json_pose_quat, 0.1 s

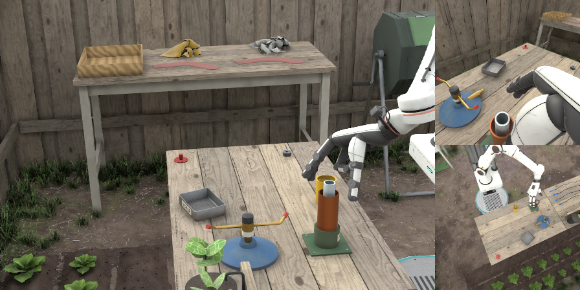R 579 442 179, 43 27 -86, 50 -86 -2, 136, tips 21 -15 175, 33 149 177, 9 149 178, -14 57 94, -31 55 85. Base. Camera 911 1883 890, -3 -92 -38, -100 4 -3
{"arm": {"position": [0.579, 0.442, 0.179], "rotation": [0.079, -0.931, -0.248, -0.254], "gripper": 0.136, "thumb": [0.021, -0.015, 0.175], "index": [0.033, 0.149, 0.177], "middle": [0.009, 0.149, 0.178], "ring": [-0.014, 0.057, 0.094], "little": [-0.031, 0.055, 0.085]}, "base": [0.000, 0.000, 0.000]}

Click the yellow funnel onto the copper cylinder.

{"arm": {"position": [0.570, 0.433, 0.205], "rotation": [0.079, -0.932, -0.246, -0.255], "gripper": 0.127, "thumb": [0.021, -0.006, 0.176], "index": [0.033, 0.136, 0.178], "middle": [0.009, 0.139, 0.178], "ring": [-0.014, 0.057, 0.093], "little": [-0.030, 0.056, 0.084]}}
